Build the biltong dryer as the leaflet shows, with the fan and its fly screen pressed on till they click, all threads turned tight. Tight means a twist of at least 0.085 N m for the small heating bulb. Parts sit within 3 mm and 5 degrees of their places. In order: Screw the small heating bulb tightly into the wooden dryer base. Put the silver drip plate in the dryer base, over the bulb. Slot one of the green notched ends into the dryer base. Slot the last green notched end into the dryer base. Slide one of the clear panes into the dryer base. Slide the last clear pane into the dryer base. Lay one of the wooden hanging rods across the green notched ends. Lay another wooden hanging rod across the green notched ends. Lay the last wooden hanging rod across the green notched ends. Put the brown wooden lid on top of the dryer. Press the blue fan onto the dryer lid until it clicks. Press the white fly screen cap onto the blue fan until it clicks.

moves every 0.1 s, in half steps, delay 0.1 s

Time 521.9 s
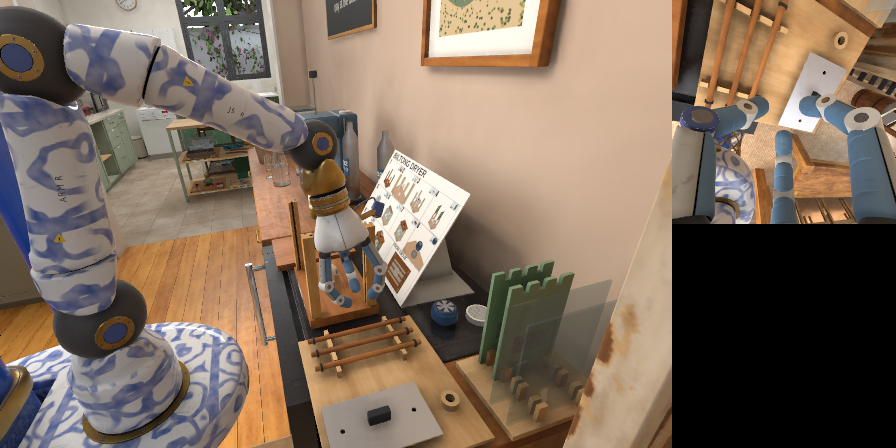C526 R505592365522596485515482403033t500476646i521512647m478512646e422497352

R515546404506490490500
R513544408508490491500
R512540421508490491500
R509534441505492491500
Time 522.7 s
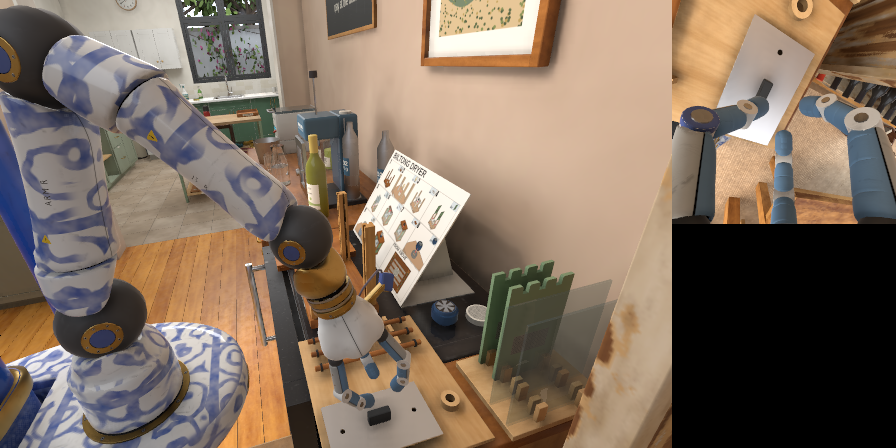C526 R509606336534594496524487404033t500476646i521512647m478512646e426498350

hold
hold
hold
R502520501503500506500
R503538502506498513500
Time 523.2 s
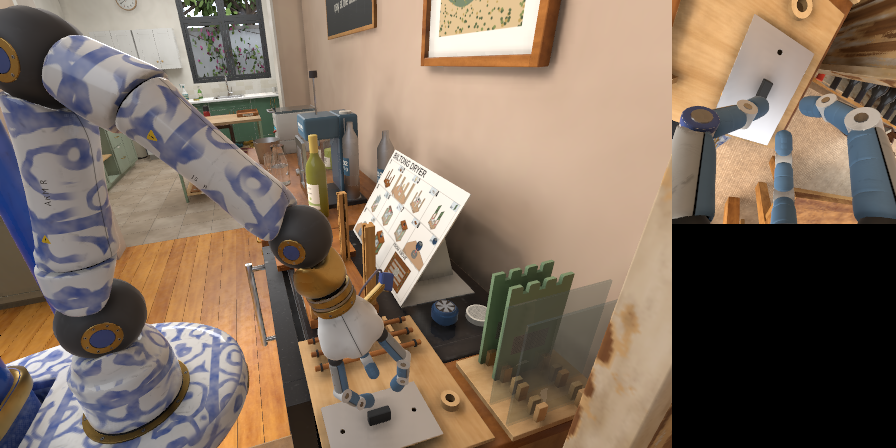C526 R509607336533594496524488404033t500476646i521512647m478512646e426498349

R505552503510498518500
R505558503511498520500t500502500i498499500m502499500
R503556502509498517500i496498499m503498499
R502552501506500510500t500506498i491495496m509495497
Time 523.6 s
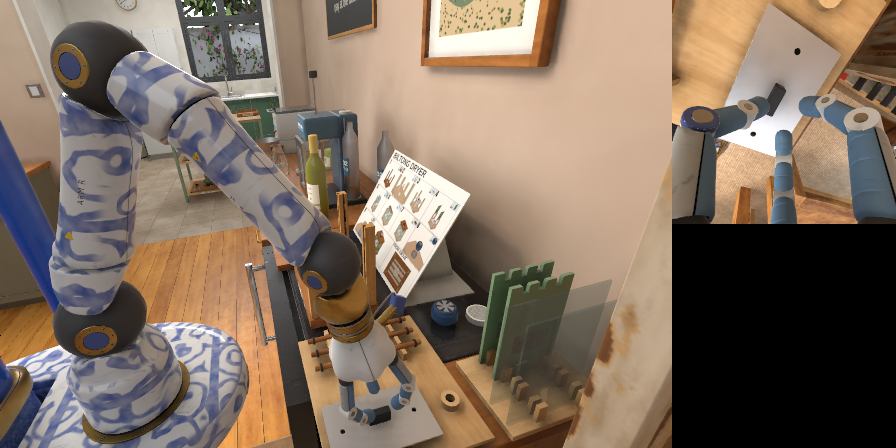C526 R509616337522598502526496403032t500476646i521512647m479512646e439501354

R500544500502500504500t500503500i497498500m503499500
R500536500t500503501i498499501m502499501
R500522500i500500502m501500502
R499508497500500500500t500503501i497498501m503498501
